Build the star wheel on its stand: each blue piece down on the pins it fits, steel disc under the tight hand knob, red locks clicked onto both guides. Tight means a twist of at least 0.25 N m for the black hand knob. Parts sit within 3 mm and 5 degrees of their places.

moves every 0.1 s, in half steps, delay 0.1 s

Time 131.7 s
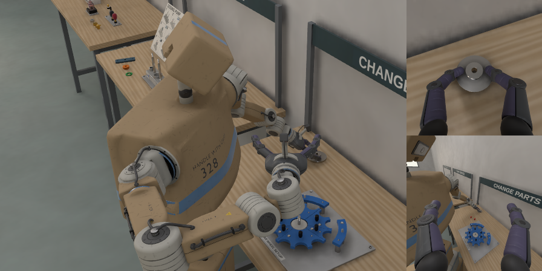C533 R538680518514507599599498486126t500426646i500574647e467684435 L598833714574567507509501400041t500529646i500472646e512749684

hold
hold
Lt500496500i500505500
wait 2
Lt500496500i500505500
Lt500496500
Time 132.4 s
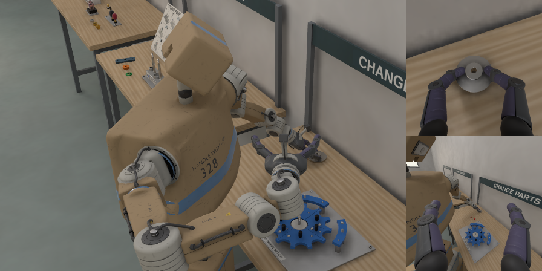C533 R538680518514507599599498486126t500426646i500574647e467684435 L598833714574567507509500400035t500527646i500475647e512749684

Lt500496500i500501500
Lt500494498i500511497
Lt500480492i500531486
Lt500468484i500546472
Lt500466482i500548468
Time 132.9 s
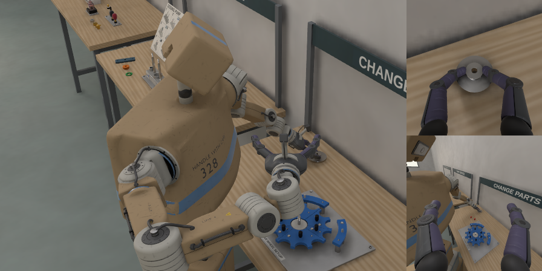C533 R538680518514507599599498486126t500426646i500574647e467684435 L598834714574567507509501400027t500522645i500479646e512749684

Lt500465482i500548468
Lt500466482
hold
hold
L496496500
L496490500
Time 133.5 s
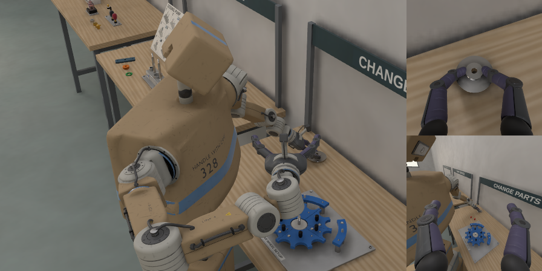C533 R538680518514507599599498486126t500426646i500574647e467684435 L598834714574567507509501400026t500521645i500479646e512749684

L498484499t500469484i500546472
L498478499t500474488i500539479
L498474499t500472487i500543476
L496472498t500468484i500547471
L496472498t500466482i500549468
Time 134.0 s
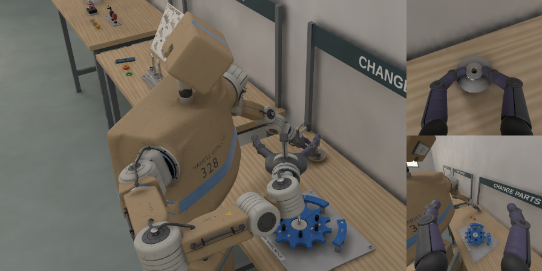C533 R538680518514507599599498486126t500426646i500574647e467684435 L598830714573568507509501400026t500521645i500479646e509748685

L496476498t500467483i500548469
L498484499i500547470
Lt500468484
Lt500469484i500546471
hold
L496492498
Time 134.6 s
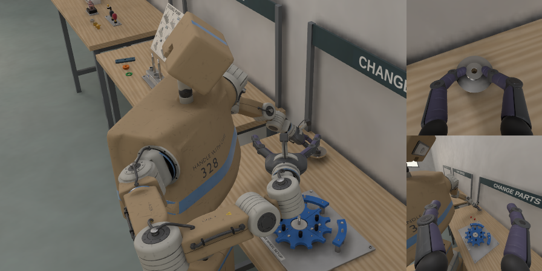C533 R538680518514507599599498486126t500426646i500574647e467684435 L598827714573568507509501400026t500521645i500479646e507746686

L496480494500502500500
L493466486500504500500e480480515
L488454468500510500500
L481450450500518500500
L478454437500524500500
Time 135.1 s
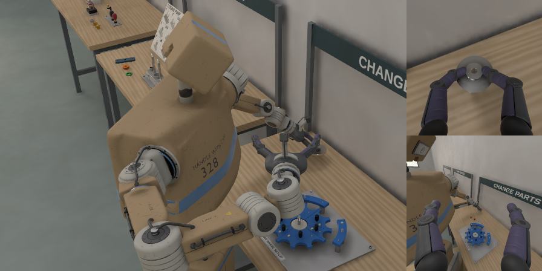C533 R538680518514507599599498486126t500426646i500574647e467684435 L597821709573568503504501400026t500521645i500479646e502743689

L476462432498524499500
L475470428498526499500
L475474428499526497500
L476478426501528498500
L475482428500526500500e487482510
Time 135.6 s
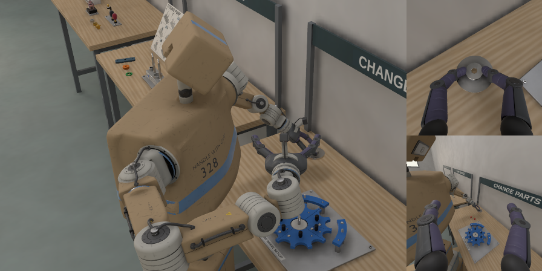C533 R538680518514507599599498486126t500426646i500574647e467684435 L591813691572568487482501402026t500521645i500479646e492738691

L474482425500528500500
L474482425498528499500
L476486426498526499500
L474488425500528500500
L475486423500528500500
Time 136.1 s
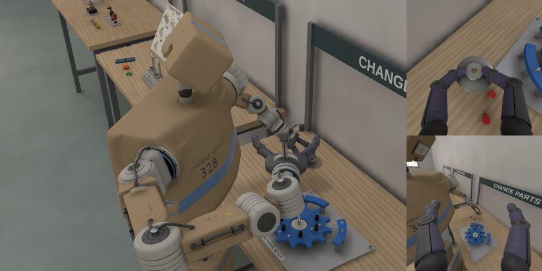C533 R538680518514507599599498486126t500426646i500574647e467684435 L585810671567568470459501409026t500521645i500479646e489734692

L476486426500526500500
L475488423500528500500
L474490425498528499500e514494508
L476490426498528499500
L475490423500528500500
